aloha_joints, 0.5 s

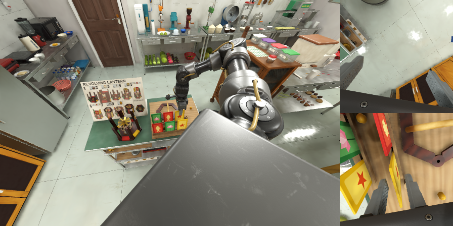R joints 91 71 -121 107 -61 -6 -106, 378 -495 120, -3 3 -100, 77 -64 -4, 30. L joints -30 140 37 99 -77 40 134, 483 409 498, 0 0 -100, 0 100 0, 110. Torso joints 913. Base. Head -49 51. Camera 99 -58 743, 41 -48 -78, -76 -65 0
[-0.531, 2.450, 0.650, 1.735, -1.336, 0.700, 2.334, 1.00, 1.582, 1.242, -2.118, 1.871, -1.067, -0.106, -1.855, 0.27, 0.913, 0.000, 0.000, 0.000, -0.863, 0.891]

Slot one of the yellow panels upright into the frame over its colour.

[-0.529, 2.451, 0.650, 1.735, -1.337, 0.701, 2.334, 1.00, 1.585, 1.244, -2.121, 1.872, -1.066, -0.106, -1.856, 0.00, 0.912, 0.000, 0.000, 0.000, -0.862, 0.891]
